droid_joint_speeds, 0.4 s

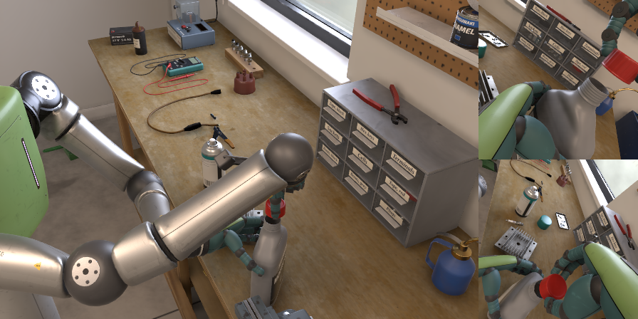R joints 87 3 -52 45 91 -92 -52, 639 35 266, 0 1 -100, -7 100 1, 31, tips 15 23 124, 23 69 125, 5 69 125, -10 43 55, -22 42 50. L joints 40 6 -56 98 -36 -98 145, 629 34 135, 91 -20 -36, -21 -98 0, 96, tips 14 12 122, 21 -113 118, 3 -112 123, -13 -110 120, -28 -105 102. Camera 682 -644 887, -13 79 -60, 99 16 -1

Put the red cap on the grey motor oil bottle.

[-0.04, 0.01, 0.00, 0.04, -0.01, 0.02, 0.00, 0.83, 0.000, 0.000, 0.000, 0.000, 0.000, 0.000, 0.000, 0.000, 0.000, 0.000, 0.000, 0.000, 0.000, 0.000, 0.000, 0.00, 0.00, 0.00, 0.00, 0.00, 0.00, 0.00, 0.02, 0.000, 0.000, 0.000, 0.000, 0.000, 0.000, 0.000, 0.000, 0.000, -0.001, -0.004, -0.001, 0.000, 0.000, 0.000]
